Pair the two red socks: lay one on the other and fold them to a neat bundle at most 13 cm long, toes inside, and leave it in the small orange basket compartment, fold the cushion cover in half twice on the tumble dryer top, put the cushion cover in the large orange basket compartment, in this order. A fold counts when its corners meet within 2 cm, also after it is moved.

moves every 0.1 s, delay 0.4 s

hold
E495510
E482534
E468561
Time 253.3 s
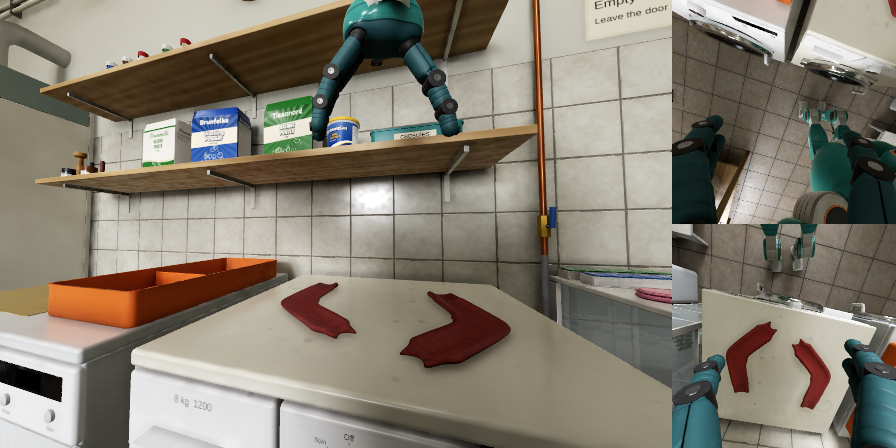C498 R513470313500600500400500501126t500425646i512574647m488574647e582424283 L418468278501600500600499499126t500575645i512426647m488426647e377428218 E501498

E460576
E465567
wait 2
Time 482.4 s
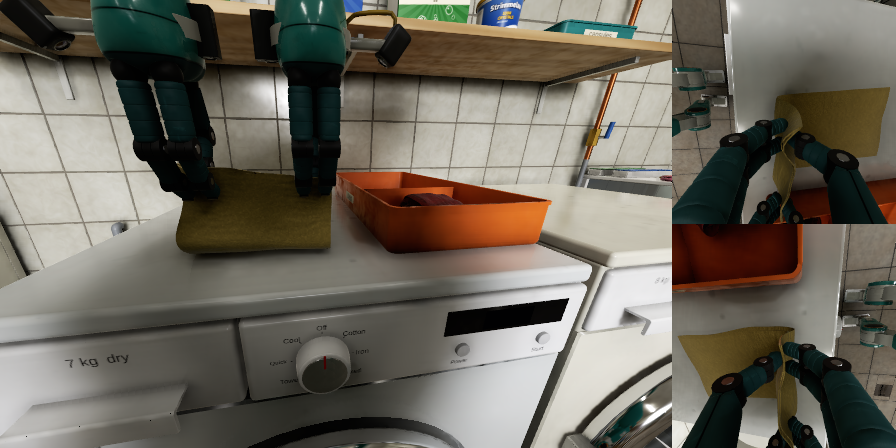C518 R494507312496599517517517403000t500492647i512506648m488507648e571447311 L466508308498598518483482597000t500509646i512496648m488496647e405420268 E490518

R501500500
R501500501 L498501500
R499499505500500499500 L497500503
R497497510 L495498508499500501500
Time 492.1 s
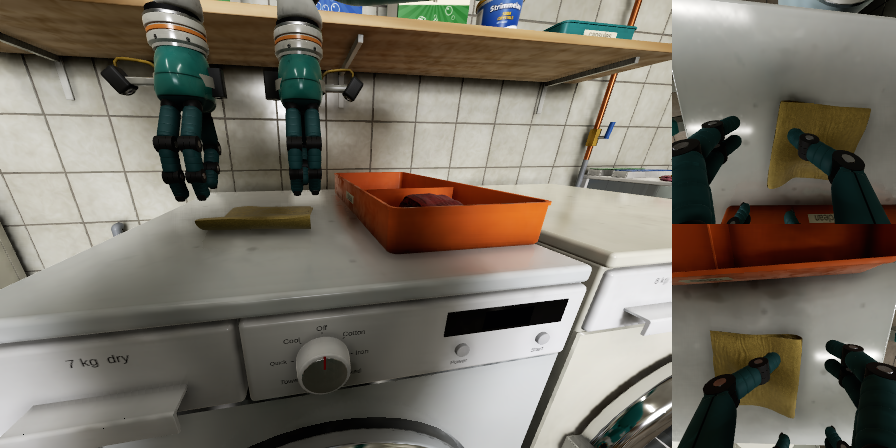C518 R488510336499600505517505402050t500488645i512555647m488555647e561453313 L455510331499600505483495598051t500513645i512444647m488444647e405431275 E490518

R492523503496506500500e487510502 L500523514496507499500
R492526503496507499500 L499526513496507500500
R493523503496506499500 L500523512497506500500
R496519502497504500500 L500519508498504499500
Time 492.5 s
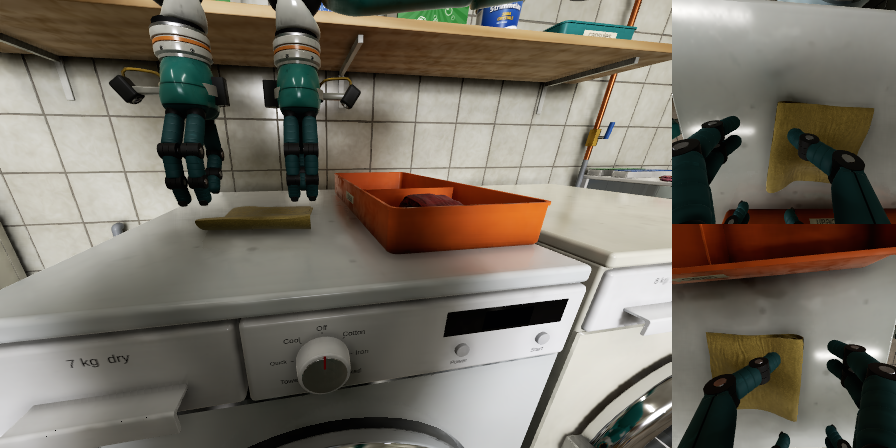C518 R486514337499600502513502401051t500488645i512555647m488556647e559456313 L455514333500600502487498599051t500513645i512444646m488444647e407434278 E490518

R498513501 L500513504
R500509500 L500508501500500500500
R500505500 L500505500
R500503500
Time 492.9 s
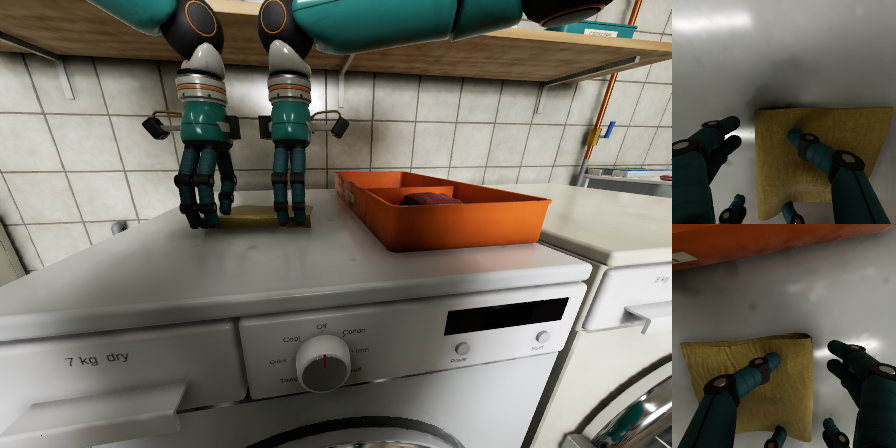C518 R483524338500600496504496400051t500488645i512555647m488556647e554461314 L455524338500600497496503600051t500513645i512444646m488444647e411442283 E490518

hold
hold
R503503495 L503503494
R506503489500499500500 L506503487500499500500
R510503482500498500500 L510503479500498500500
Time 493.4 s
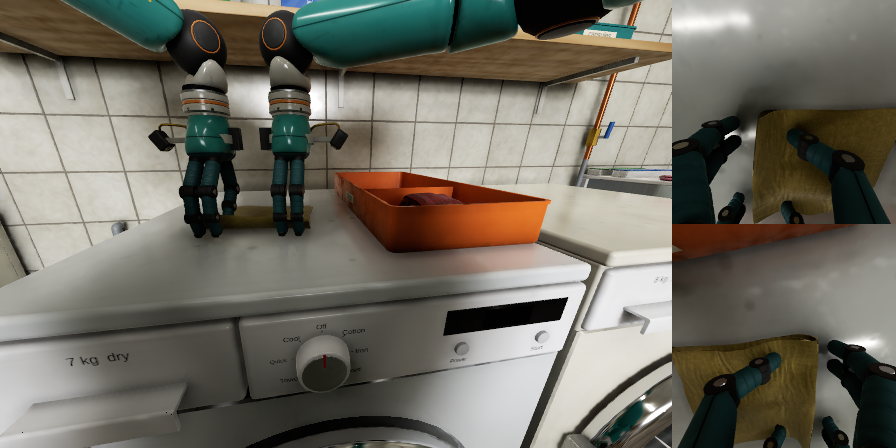C518 R483526338500600497504497400050t500489645i512555647m488556647e554462314 L455526338500600497496503600050t500512645i512444646m488444647e411443284 E490518

R514503476500497499500 L513503473500497500500
R516503473500497499500 L515503470500497500500
R516503473500497500500e520496499 L515503468499497500500
R515503473500496500500 L515503468499497500500
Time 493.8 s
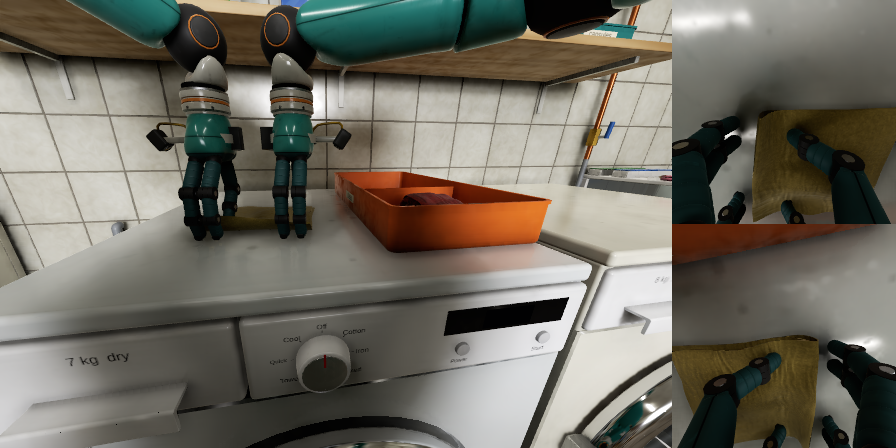C518 R485526334499600498505498400050t500488645i512555647m488556647e558462314 L458526334500600498495502600051t500512645i512444646m488444647e410441282 E490518

R515503472500496499500 L515503469499497501500e504488497
R516503472500497499500 L515503469500496500500
R516503473500497500500 L515503469500496500500
R515503473500497500500 L514503469499497500500
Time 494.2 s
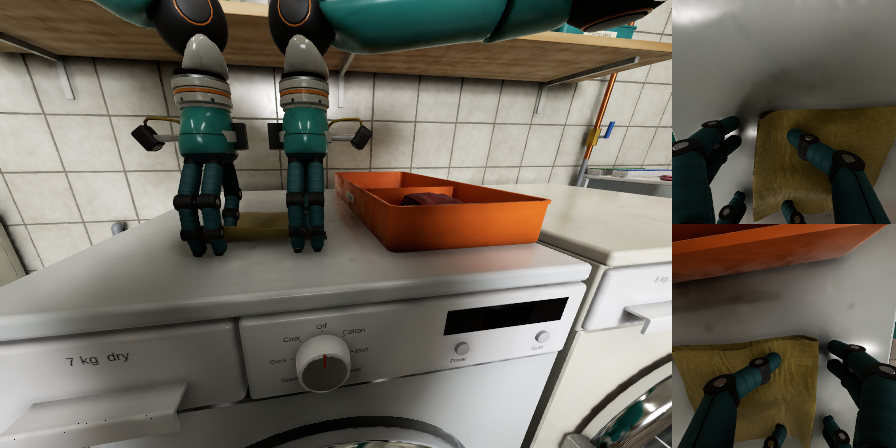C518 R492526323499600499510499401050t500488645i512555647m488556647e566460314 L464526321500600499490501600051t500512645i512444646m488444647e409437280 E490518

R515503473501497499500 L514503469500497500500
R513504475504498500500 L512504471504498501500
R509504477508499501500 L508504474508499502500
R507505479512499501500 L505505477511499503500
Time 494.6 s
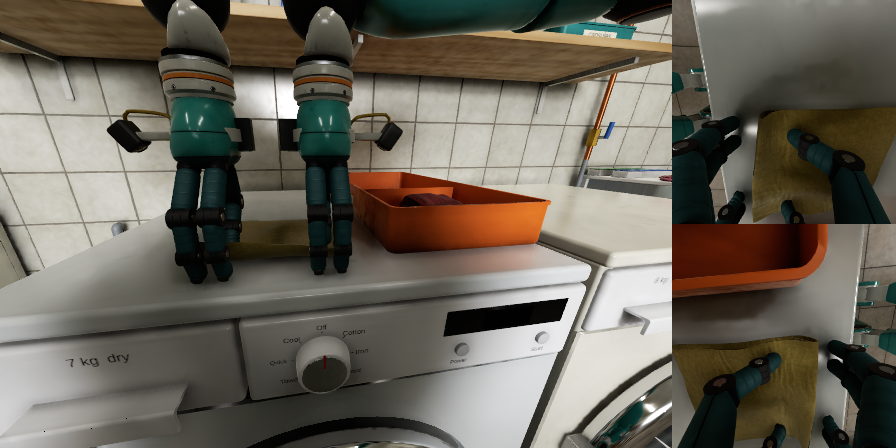C518 R498526311499600501515501401050t500488645i512555647m488556647e573460313 L470526308500600500485500599051t500512645i512444646m488444647e411432279 E490518

R505505480514500501500 L503506478514499503500
R504505480515500502500e488496502 L503506478514500503500e522486500
R503505481514500502500 L502506479513500502500e524490502
R503504485511500502500 L501505484511500502500
